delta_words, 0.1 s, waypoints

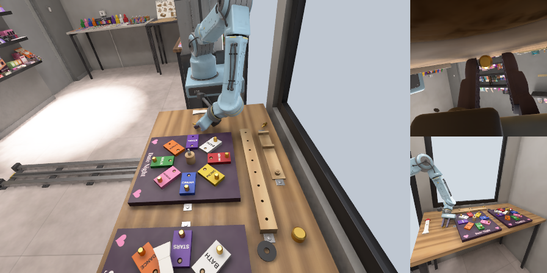R -71 476 697, -67 64 37, -48 0 -88, 24. Base. Camera 471, -6 62 78, 99 10 0

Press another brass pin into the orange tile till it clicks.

R right 0 tipnear 1 B500501500
